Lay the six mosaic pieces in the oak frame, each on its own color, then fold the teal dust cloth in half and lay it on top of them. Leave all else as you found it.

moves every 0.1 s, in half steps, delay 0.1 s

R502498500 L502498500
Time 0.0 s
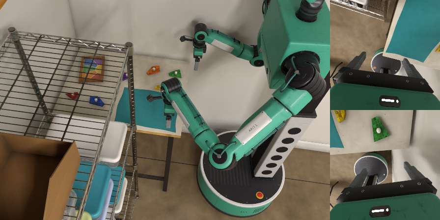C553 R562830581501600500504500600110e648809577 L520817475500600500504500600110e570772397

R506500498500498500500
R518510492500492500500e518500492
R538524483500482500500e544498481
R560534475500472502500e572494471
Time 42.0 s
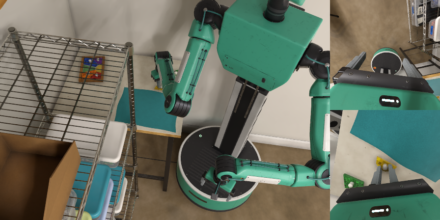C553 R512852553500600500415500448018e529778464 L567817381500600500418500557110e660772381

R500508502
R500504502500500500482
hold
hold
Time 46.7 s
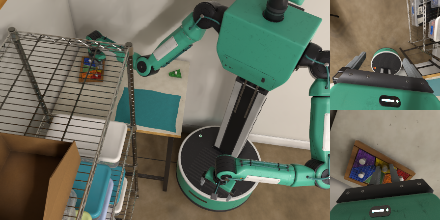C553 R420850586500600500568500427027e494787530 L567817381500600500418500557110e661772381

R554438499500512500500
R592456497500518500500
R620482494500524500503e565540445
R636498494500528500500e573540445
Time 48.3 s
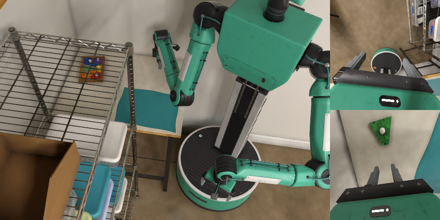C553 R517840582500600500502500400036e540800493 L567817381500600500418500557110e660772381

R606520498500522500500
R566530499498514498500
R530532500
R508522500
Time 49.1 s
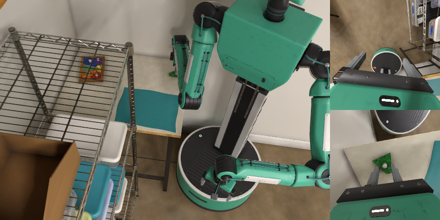C553 R535847581500600500488500401036e546800490 L567817381500600500418500557110e660772381

R496518504500500500494
R498530504
R500534502500500500487
R502528502
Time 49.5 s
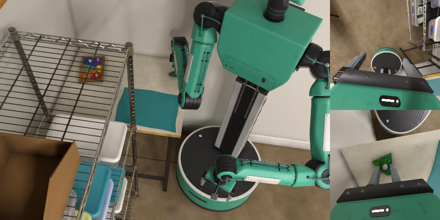C553 R535852582500600500488500401018e546800490 L567817381500600500418500557110e660772381

R500518502
R500508502
R500506500500500500482
hold
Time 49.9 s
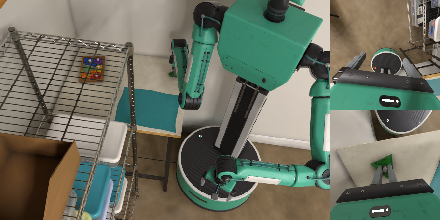C553 R535854582500600500488500401015e546800490 L567817381500600500418500557110e660772381

R500506500500500500500
hold
R500504502
R500492502
R498474502
R492444502500496500500
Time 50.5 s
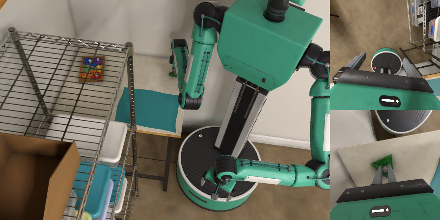C553 R535853582500600500488500401015e546800490 L567817381500600500418500557110e660772381

R480426502500486500500e500504508
R442440503500460500500e508510520
R404470503498434500500e513516534
R380490506498420500500
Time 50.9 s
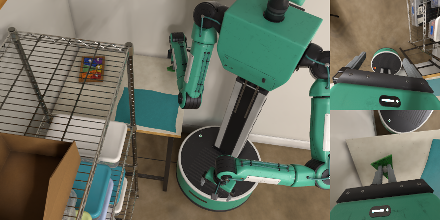C553 R526841582500600501508501400015e547802494 L567817381500600500418500557110e660772381

R372498506498414502500
R370498506500412502500
R372498506500414502500
R372500506500414502500
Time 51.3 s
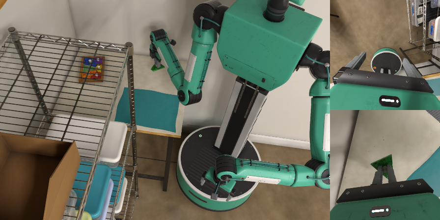C553 R500840583501600501563500423015e545806507 L567817381500600500418500557110e660772381

R370500506498412502500
R370498504498412502500
R372498504498414502500
R370498506500412502500e451494593
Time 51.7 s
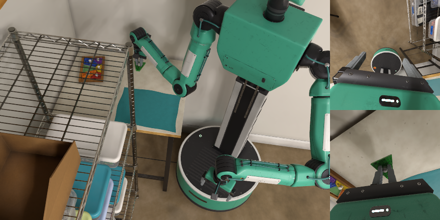C553 R477840583501600500594499467015e540808520 L567817381500600500418500557110e660772381

R372498506500412502500e445486595
R372498506498412502500
R370498506498414502500
R368496506498412504500
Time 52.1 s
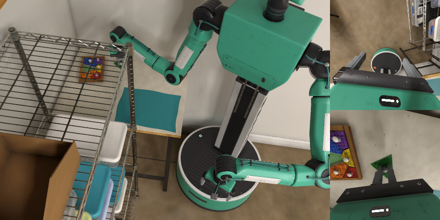C553 R447841584501600500593499536015e524803543 L567817381500600500418500557110e660772381

R370496504500412504500
R372494504500414504500
R374496504498416502500
R386510504498424502500
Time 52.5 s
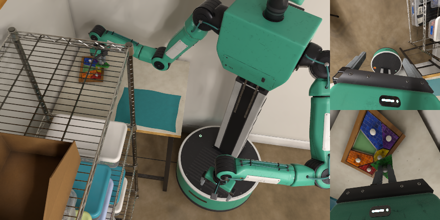C553 R420841585501600501555499584015e505790557 L567817381500600500418500557110e661772381

R410526503500438502500
R448532503500462504500
R478526502500484504500
R498516500
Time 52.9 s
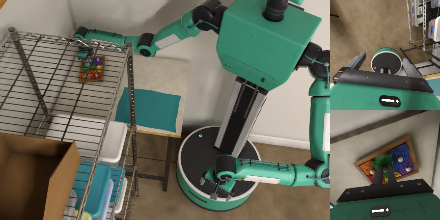C553 R404847586501600500521499598015e493780561 L567817381500600500418500557110e661772381

hold
hold
hold
hold
hold
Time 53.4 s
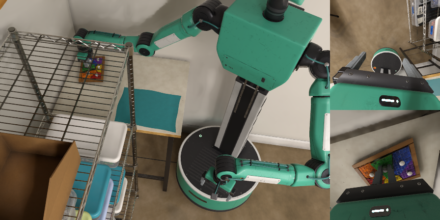C553 R404848586500600501520499598015e493779560 L567817381500600500418500557110e661772381

hold
R504494500
hold
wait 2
R502500500
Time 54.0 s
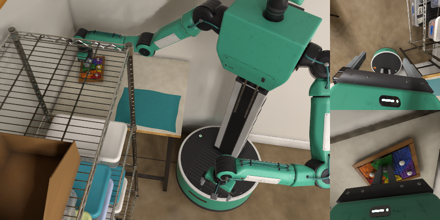C553 R404848586500600501520499598015e493780560 L567817381500600500418500557110e661772381

R502504500
R502510500
R502514500
R502512500
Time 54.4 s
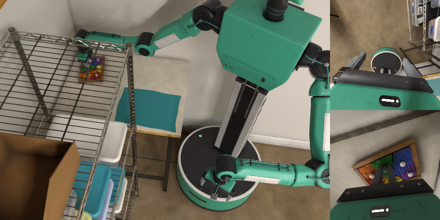C553 R404850586500600500520500598015e492779560 L567817381500600500418500557110e661772381

R502506502
hold
R504498500498500500512
hold
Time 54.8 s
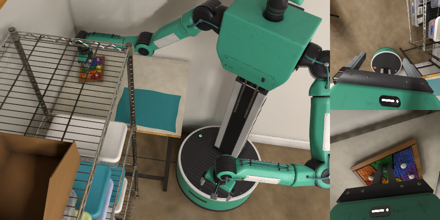C553 R404852586500600500520500598025e492779560 L567817381500600500418500557110e661772381

R504496500500500500500
hold
R504496500500500500504
R502482500
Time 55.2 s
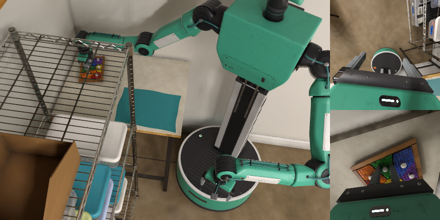C553 R404852586500600500520500598031e492779560 L567817381500600500418500557110e661772381

R502464500500500500511
R502436502
R504420502500500500504
R504428500
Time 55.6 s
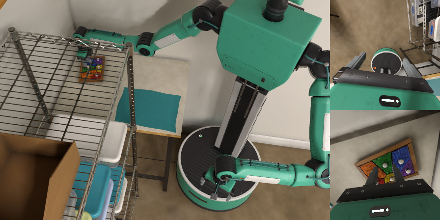C553 R404840586500600500520500598046e494780561 L567817381500600500418500557110e661772381

R504450500
R502474500
hold
hold
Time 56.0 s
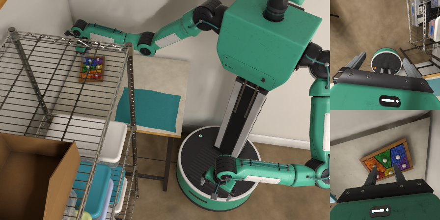C553 R404834586500600500520500598046e494780562 L567817381500600500418500557110e661772381

hold
R516496492500498502500 L504500500
R532498482498496502500 L504502500498500502491
R559500461496492502500 L504504498494498504500
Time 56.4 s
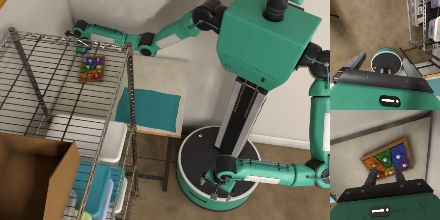C553 R405834585500600500519500598046e495781562 L567817381500600500418500557109e661772381

R579498445494490504500 L506504496492498504492
R599502430494488504500e595574465 L506506496492496504500
R605502422494486504500 L504508496492496506493
R607504416494484504500 L502510498492496506500
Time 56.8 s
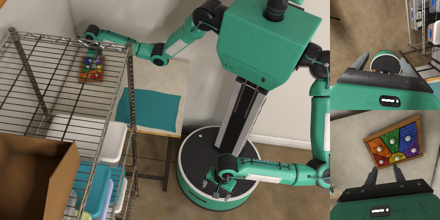C553 R424834571496600496510504599046e516797555 L567819380496600494417500555086e663773382

R605502414492484504500 L500508500490498506493
R603502412492484504500 L498508502490498506500
R599502408492484506500 L496508502490496506494
R597502407492482506500 L494508504492496506500
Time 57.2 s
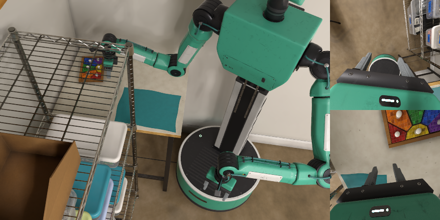C553 R442835555493599491500509600046e532805550 L567820380493599488416500554073e664774383

R597502403492482506500 L492508506492496506494
R593502403494484506500 L492510506490496506500
R590504399494484506500e593508451 L490510508490496506495
R586502399494482506500e589502451 L488508510490496508500
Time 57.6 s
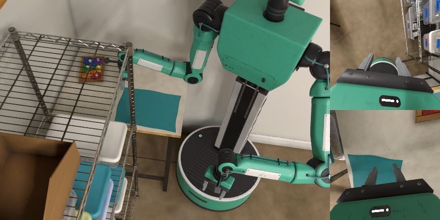C553 R464836532489598486486513598046e558809539 L564823381489598481414500551062e664776385

R582502395492482506500 L484508512490498508495
R578502393492484508500 L482510514490498506500
R574502393494484508500e576490501 L482510516490496506496
R570502391494482508500e559488541 L480508516490496508500
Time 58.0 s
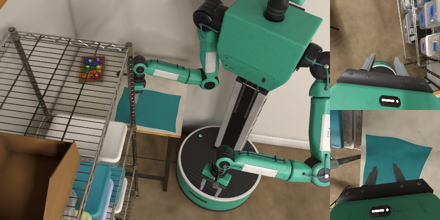C553 R480836510486597480474516595046e576808533 L561825384485595474413499549053e662779387

R568502387492482508500e541488557 L476508520490496508500
R564502385492482508500e527490540 L474508522490496506500
R560502383494484510500e516494522 L472510522490496506495
R554502379494484510500e506498508 L470510522490496508500
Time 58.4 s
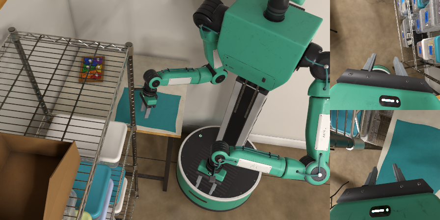C553 R492837489483595475462517591046e583806540 L556827387481593468411499546048e659781390

R552504379494482510500e492502502 L468510526490498508500
R548504377494482510500e492504480 L468508528490498508500
R544502379494484510500e486508470 L466508531490496508500
R538500383494484510500e483508462 L466508531490496508500
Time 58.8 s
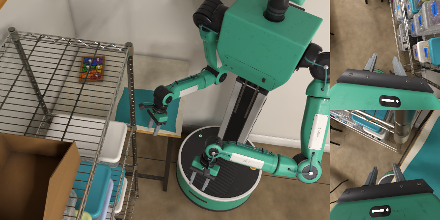C553 R503838463479593470451517585046e583806540 L549829392477589461411497545048e654784393

R530500396494486508500e470508470 L468508526492498506500
R521500422496490506500e460508485 L476504522494498504500
R511500454498494504500e466506493 L486502514496498502500
R506500480498496502500 L494500508
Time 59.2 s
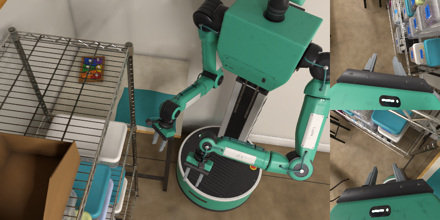C553 R508838443477591466443516580046e578808534 L543831397475586456410495543048e648787397

hold
L502498502
R500498502
hold
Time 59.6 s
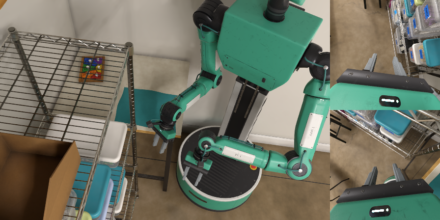C553 R509838442477591465442516580046e576808534 L543831397475586455410495543048e647787398

hold
R500500502
R500500502 L502496502
R500500502
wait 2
B500501498
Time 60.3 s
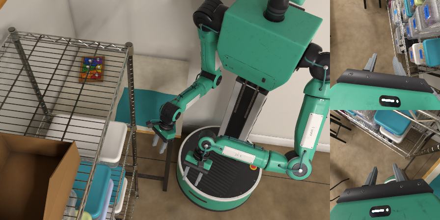C553 R509839442477591465442516580046e576808534 L543831398475586455410495543048e647787398

B498503492
B496507483
B494510473
B493514464
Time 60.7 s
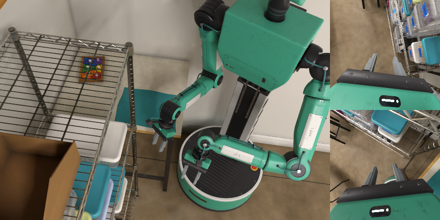C553 R508839447475591466445516582046e580808536 L541831401473586457412495547048e645787397

B492517456
B490521448
B489524440
B488526435
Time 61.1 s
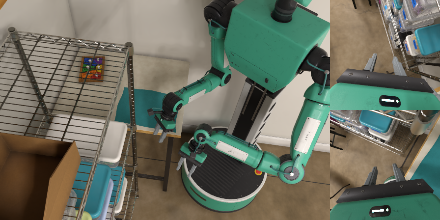C553 R509839462471591470458516589046e593808539 L535831412467586461419496559048e637787392

L504498502500500502500 B487529429
B485531424
B485533418
B485533416
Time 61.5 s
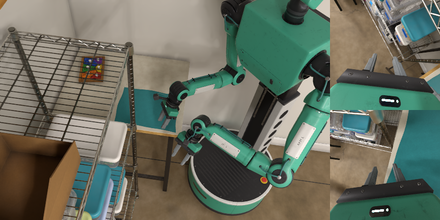C553 R515839484465591477478516596046e613808541 L529831429458586469434495575048e626787388

B485534414
B484534414
B485534415
B485534416
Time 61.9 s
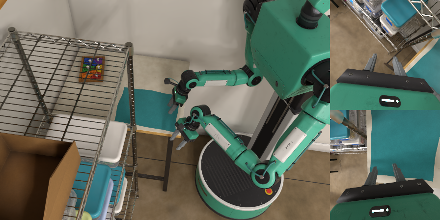C553 R527839507460591486502516599046e636808538 L527831451452586481455495589048e611787387

B485533418
B485531422
B486530426
B488527432
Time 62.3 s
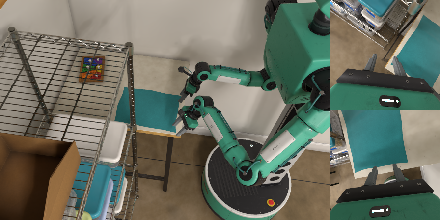C553 R543839524458591495525516596046e657808531 L531831470449586492476495597048e597787389

B489525438
B490522445
B491518453
B492515461
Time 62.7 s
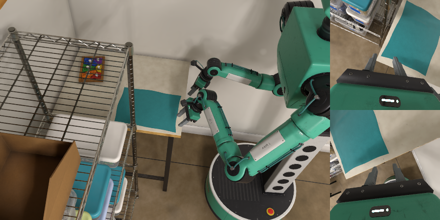C553 R556839535458591502540516590046e669808522 L535831483448586500492495600048e588787392

B494512470
B496508479
B498504489
hold
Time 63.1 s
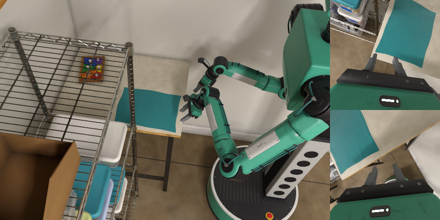C553 R562839538458591505546516588046e674808519 L538831487448586504499495600048e584787394

hold
hold
hold
hold
hold
